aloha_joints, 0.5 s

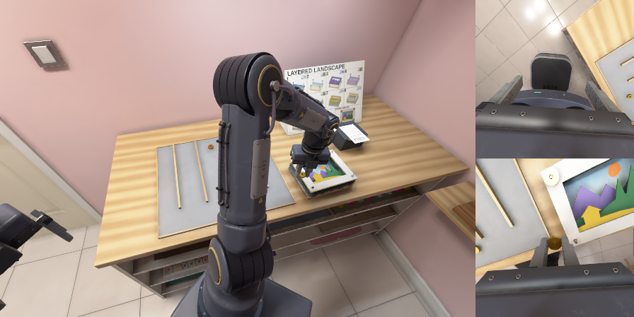R joints 40 15 -72 104 25 55 -56, -6 -581 113, 0 1 -100, -91 -42 0, 23. L joints -47 25 -5 86 -13 83 45, 377 -12 291, 0 0 -100, 0 -100 0, 110. Torso joints 479. Base. Head -64 48. Camera 5 -73 692, 29 -61 -74, -90 -43 0
[-0.817, 0.437, -0.087, 1.501, -0.222, 1.448, 0.788, 1.00, 0.702, 0.254, -1.259, 1.817, 0.443, 0.954, -0.983, 0.21, 0.479, 0.000, 0.000, 0.000, -1.126, 0.833]

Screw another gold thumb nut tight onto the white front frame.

[-0.816, 0.436, -0.087, 1.501, -0.222, 1.448, 0.787, 1.00, 1.130, 0.381, -1.033, 1.604, 0.564, 1.078, -1.538, 0.00, 0.479, 0.000, 0.000, 0.000, -1.123, 0.834]
